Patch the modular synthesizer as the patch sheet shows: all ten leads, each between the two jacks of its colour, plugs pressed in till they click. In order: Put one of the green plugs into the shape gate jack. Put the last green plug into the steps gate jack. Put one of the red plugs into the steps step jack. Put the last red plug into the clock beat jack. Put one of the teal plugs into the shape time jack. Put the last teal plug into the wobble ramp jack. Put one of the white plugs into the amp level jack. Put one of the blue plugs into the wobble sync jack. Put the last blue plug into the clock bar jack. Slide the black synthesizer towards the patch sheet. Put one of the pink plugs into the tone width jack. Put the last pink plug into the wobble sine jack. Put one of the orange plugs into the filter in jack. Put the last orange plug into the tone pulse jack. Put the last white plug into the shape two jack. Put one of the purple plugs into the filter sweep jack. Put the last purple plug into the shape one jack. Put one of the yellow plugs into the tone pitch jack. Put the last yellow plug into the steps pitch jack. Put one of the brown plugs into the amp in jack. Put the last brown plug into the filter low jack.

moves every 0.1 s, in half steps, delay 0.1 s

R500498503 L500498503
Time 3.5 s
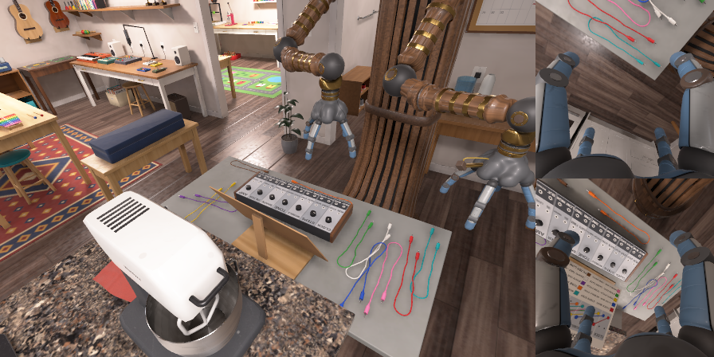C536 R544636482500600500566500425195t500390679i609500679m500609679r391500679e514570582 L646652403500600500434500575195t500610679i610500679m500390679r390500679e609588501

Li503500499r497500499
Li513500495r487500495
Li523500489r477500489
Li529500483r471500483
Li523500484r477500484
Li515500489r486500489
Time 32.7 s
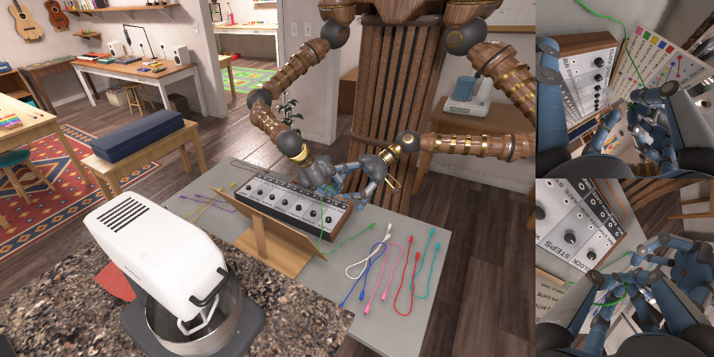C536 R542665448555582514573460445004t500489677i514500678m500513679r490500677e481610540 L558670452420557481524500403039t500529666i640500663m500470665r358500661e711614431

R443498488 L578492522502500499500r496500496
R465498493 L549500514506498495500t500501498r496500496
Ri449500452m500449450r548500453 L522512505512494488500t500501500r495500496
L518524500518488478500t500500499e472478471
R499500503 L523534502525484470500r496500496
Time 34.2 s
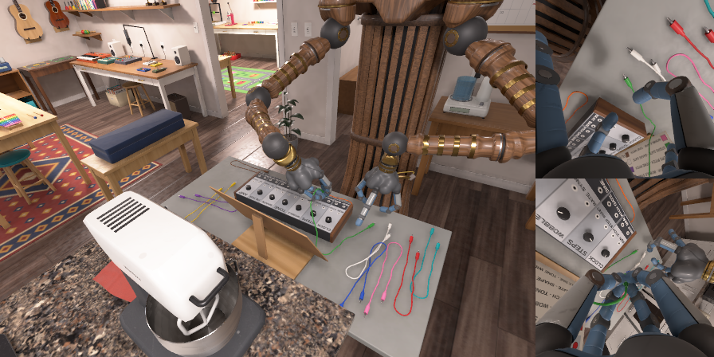C536 R534665446555582514573460445004t500489677i514500678m500513679r490500677e480608540 L588699454494600499578504438043t500531662i645500659m500469663r354500658e688608420

L501544502502490486500
L501530502
L501514502
hold
hold
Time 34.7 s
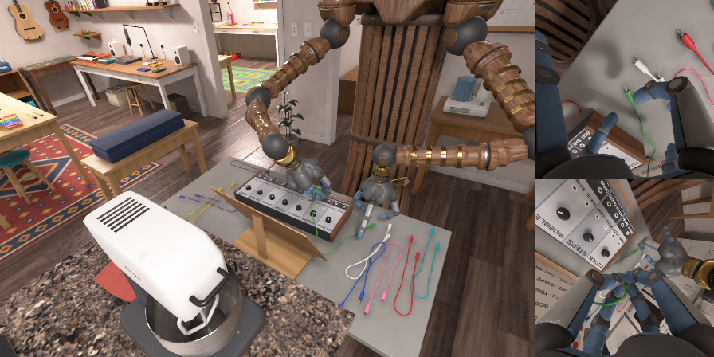C536 R534665446555582514573460445004t500489677i514500678m500513679r490500677e480608540 L588707454500600500581500441043t500531662i645500659m500469663r354500658e684612421

L503502501500514500500t500501501m500502500
L502506499500528500500t500498501
L504512498498536501500t500497500
L504520498498538501500t500497499m500503498
L504528498500532500500t500499500m500501500
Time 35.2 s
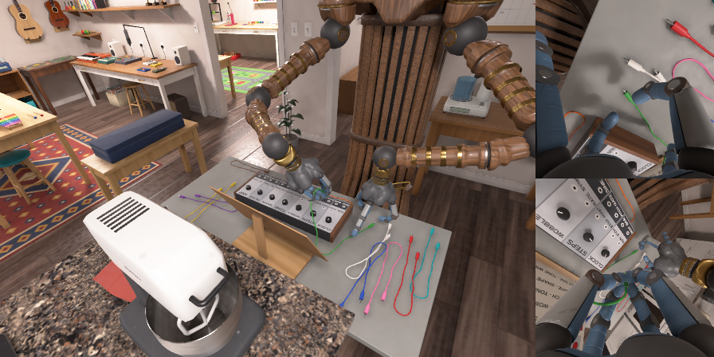C536 R534665446555582514573460445004t500489677i514500678m500513679r490500677e480608540 L589710454500600500563500423039t500529663i645500659m500471663r354500658e681608418

L503534501500522500500
L501532502500510500500
L501526502
L501514502
hold
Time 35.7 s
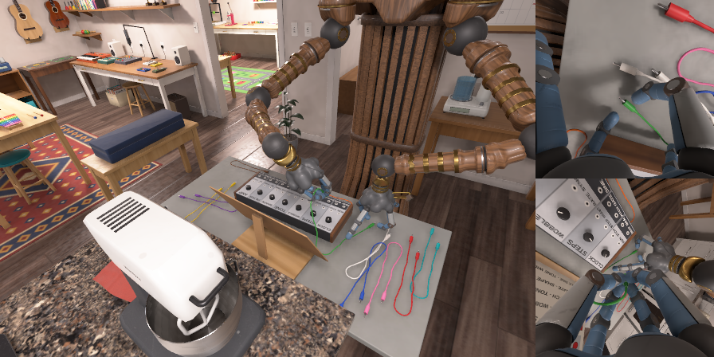C536 R534665446555582514573460445004t500489677i514500678m500513679r490500677e480608540 L589718453500600500555500417038t500529663i645500659m500471663r354500658e680610419

L501506502
L501514502
L501512502
L500506500
hold
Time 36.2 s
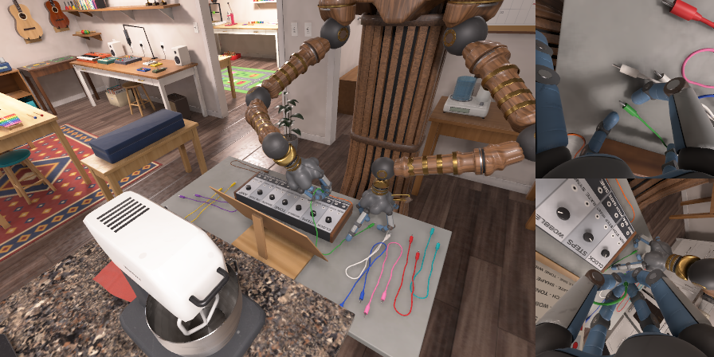C536 R534665446555582514573460445004t500489677i514500678m500513679r490500677e480608540 L589720453500600500555500417038t500529663i645500659m500471663r354500658e679611419

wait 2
Lt500495500m500505500
hold
Lt500495500m500506500
Lt500495500m500506500
Lt500495500m500506500
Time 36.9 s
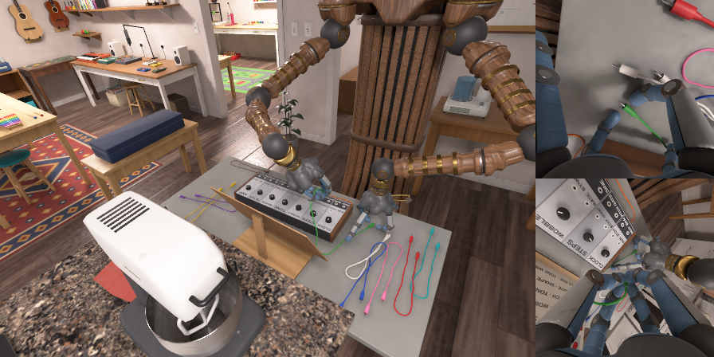C536 R534665446555582514573460445004t500489677i514500678m500513679r490500677e480608540 L589720453500600500555500417028t500524663i645500659m500476663r354500658e679611419

Lt500495500m500506500
Lt500495500m500506500
Lt500495500m500506500
Lt500495499m500506499
Lt500495500m500506499
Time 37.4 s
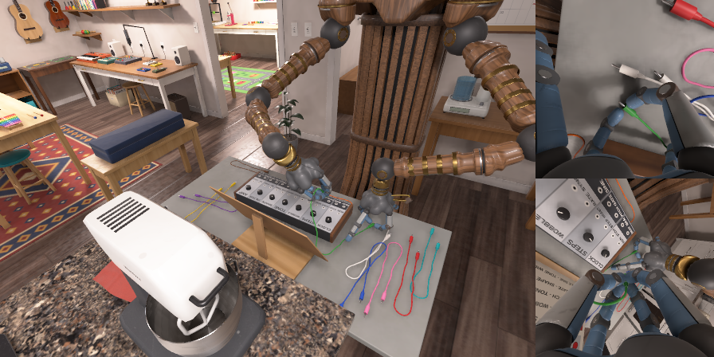C536 R534665446555582514573460445004t500489677i514500678m500513679r490500677e480608540 L589720453500600500555500417011t500516663i645500659m500485664r354500658e679611419

Lt500495500m500506499
Lt500500499m500501499
Lt500499497i499500500m500504496r502500502
Lt500498497i497500503m500505495r505500504
Lt500497498i495500504r507500506
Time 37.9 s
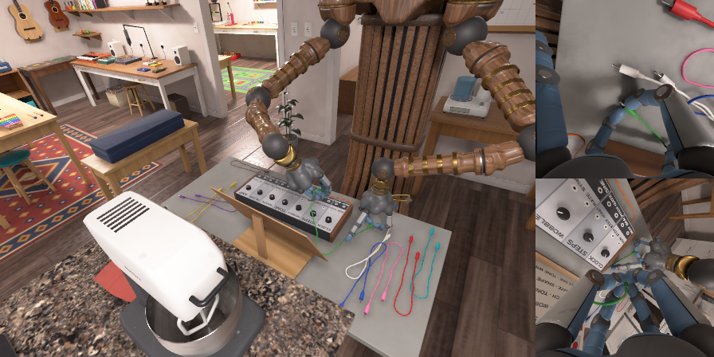C536 R534665446555582514573460445004t500489677i514500678m500513679r490500677e480608540 L589720453500600500555500417005t500514662i643500660m500488662r355500658e679611419

Li496500503m500505497r506500505
Lt500496498i495500504m500506496r508500506
Lt500496497i492500506m500507495r508500506
Lt500495497i492500506r508500506
R496494506498498501500 L501494502t500495496i496500502m500508494
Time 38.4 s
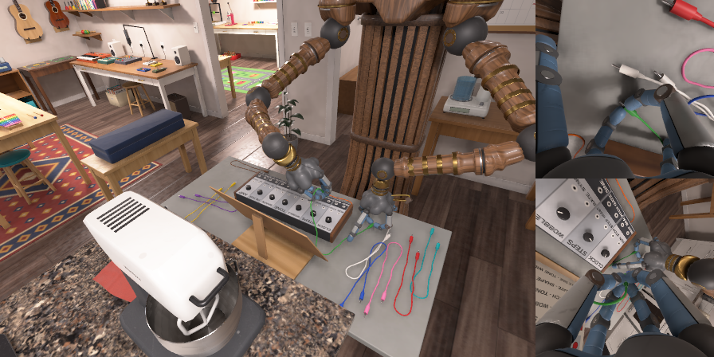C536 R534665446555582514573460445004t500489677i514500678m500513679r490500677e480608540 L589720453500600500555500417005t500513662i635500667m500489662r365500667e679611419

R489488514495496503500 L501482502t500494496i500500499m500509494r501500501
R475476530489490505500e477484525 L499460503500504504500m500510493r497500497
R458462550485480510500e465474542 L499436503503508510500t500493495i501500499m500511492r494500496
R445450565482474513500e460470555 L494418501504514516500m500512491r495500496
R440444572481472516500e460464562 L487408495503520525500t500492494
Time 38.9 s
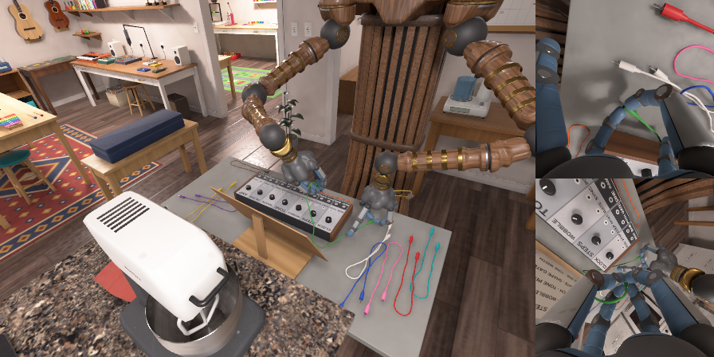C536 R527659454549586512581460458004t500489677i514500678m500513679r490500677e472603550 L589710453495600501552504414005t500513663i633500667m500489663r367500668e686604417

R436444574481468516500e462464568 L478406495503526532500m500513490
R435448577481466516500e466466571 L471408492501526533500
R435462581484468517500e470470575 L463412489499526534500t500491493m500515489
R437480589487468518500e476478583 L456416488499526534500
R447508591487466518500e485492588 L449422487497524535500t500490492i499500501m500516487r497500498
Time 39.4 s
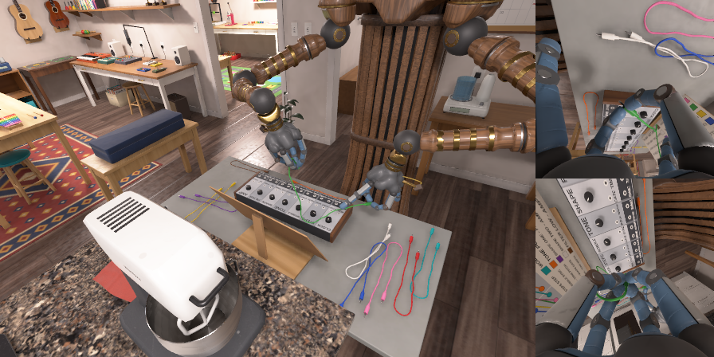C536 R508647475531595507595470491004t500489677i514500678m500513679r490500677e463595574 L580684451466594506526515405005t500513663i633500667m500489663r365500667e700591416

R460538587487464520500e493504589 L444428486495522536500t500489491m500517486
R474566578489464519500 L438432484495522536500
R486584567491466518500 L433436482494522537500t500488491i498500501m500518485
R492594555492466520500 L432438480492522538500t500487490i498500501m500519484r501500500
R495600545493466521500e511522544 L435434481490520538500
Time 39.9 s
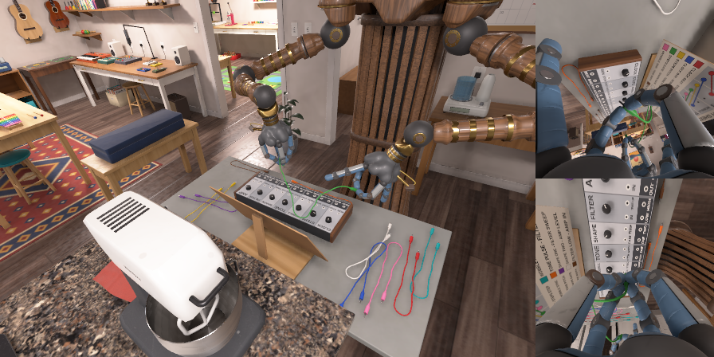C536 R499663496513599503596487526004t500489677i514500678m500513679r490500677e464601596 L561664447440579512499514401005t500513663i631500669m500489663r362500665e703586416

R498598532494472519500e512520528 L440434483489518537500t500487489i498500501m500521482r502500501
R503594519495480513500 L448436486488514535500t500486489r506500504
R504578507498490505500 L461446488489510528500t500486488i498500501m500522481r508500505
R501552502499496503500 L475464495494508519500
R501526502 L487480497497504513500t500485487i498500501m500523479r505500503
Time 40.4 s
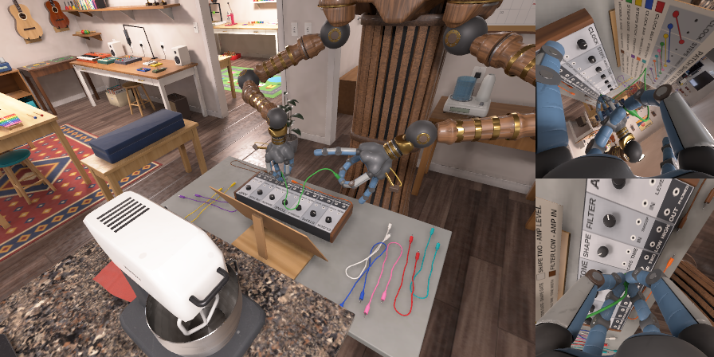C536 R498688502501600500589499545004t500489677i514500678m500513679r490500677e468607601 L546647443421560515482501402005t500513663i628500670m500489663r370500669e702584415

L496492502
Lt500484486i498500502m500525477r502500502
hold
hold
Lt500483485i498500501m500526475
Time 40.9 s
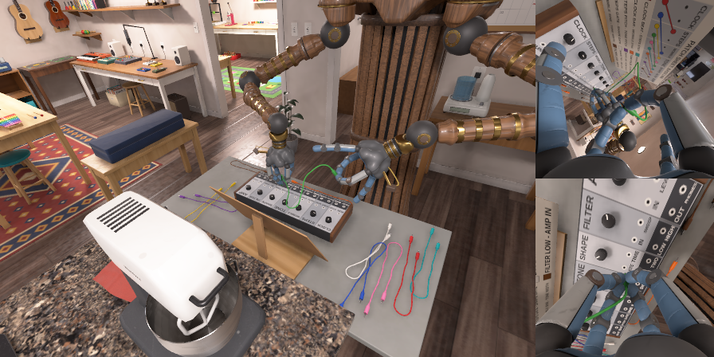C536 R498690502500600500589500545004t500489677i514500678m500513679r490500677e468608601 L545646443419557516481500402004t500513663i627500672m500489663r373500672e703585415

hold
R502498499 L503500501t500482484i498500501m500527474
Lt500481483i498500501m500528473
L503498501
Li498500501m500529471r501500500
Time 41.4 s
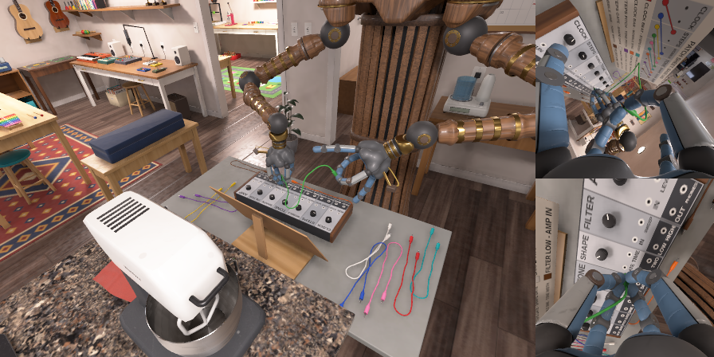C536 R498690501500600500589500545004t500489677i514500678m500513679r490500677e468608601 L545646442419557516481500402004t500513663i624500673m500489663r373500672e703585415

Lt500480482i498500501m500530470
R501502502 Li498500501r502500501
R500512500501500502500 Lt500479481i498500501m500531469r504500502
R500522500504500503500
R500522500504500504500 Lt500479480i498500501m500532467r504500502
